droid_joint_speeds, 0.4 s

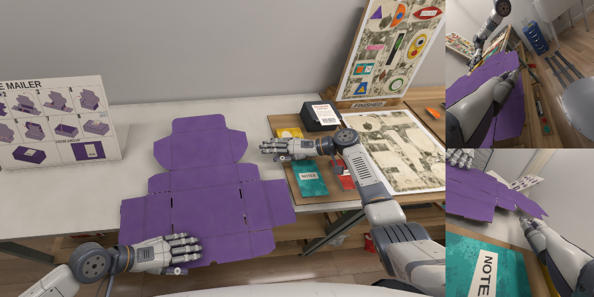R joints 21 30 -6 66 87 -78 -86, 548 -280 844, 11 33 -94, 32 88 35, 30, tips 55 104 74, 27 143 97, 4 153 102, -17 145 98, -39 121 88. L joints -19 50 -29 121 68 -43 -57, 251 136 812, 3 -17 -98, -18 97 -17, 27, tips 56 -104 74, 26 -143 97, 5 -149 107, -18 -145 98, -39 -121 88. Torso joints 797. Base. Head -6 52. Camera 125 -8 1502, 61 -6 -79, -10 -100 0

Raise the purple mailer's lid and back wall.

[0.49, -0.35, -0.15, -0.83, -0.10, 0.13, -0.35, 0.69, 0.000, 0.000, 0.000, 0.000, 0.000, 0.000, 0.000, 0.000, 0.000, 0.000, 0.000, 0.000, 0.000, 0.000, 0.000, -0.01, 0.00, 0.00, 0.01, -0.01, 0.00, 0.00, 0.69, 0.000, 0.000, 0.000, 0.000, 0.000, 0.000, -0.001, -0.015, -0.015, 0.000, 0.000, 0.000, 0.000, 0.000, 0.000, 0.000, 0.000, 0.000, 0.000, 0.00, 0.00]
